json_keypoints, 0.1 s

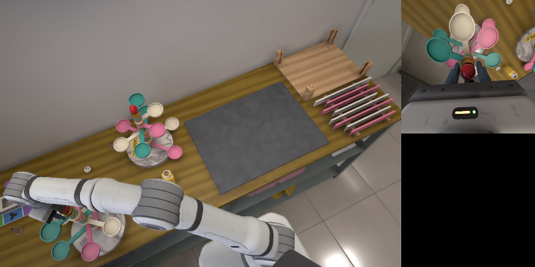R 436 542 306, 0 0 -100, 72 -69 0, 39. Base. Camera 33 199 1193, 46 -17 -87, -42 -91 -5
{"arm": {"points": [436.1, 541.8, 426.0, 414.8, 562.1, 306.0, 457.5, 520.9, 306.1]}, "base": [0.0, 0.0, 0.000]}

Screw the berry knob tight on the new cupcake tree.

{"arm": {"points": [436.1, 541.5, 426.3, 414.6, 561.8, 306.2, 457.6, 521.0, 306.3]}}
